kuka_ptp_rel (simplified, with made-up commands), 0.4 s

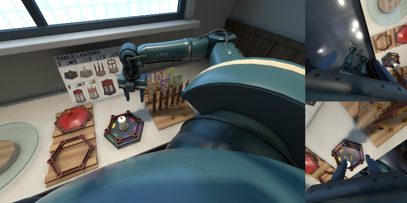R joints 77 68 -84 114 -94 86 102, 397 -300 965, -2 4 -100, -83 -55 0, 55. L joints 141 63 -110 120 -57 102 -95, 329 262 1200, -1 0 -100, 48 -88 0, 110. Torso joints 445. Base. Head -49 48. Camera 81 -60 1372, 44 -51 -74, -76 -66 0

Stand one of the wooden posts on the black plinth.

R: PTP_REL {A1 0.41, A2 7.33, A3 1.73, A4 0.53, A5 0.95, A6 1.38, A7 8.18}
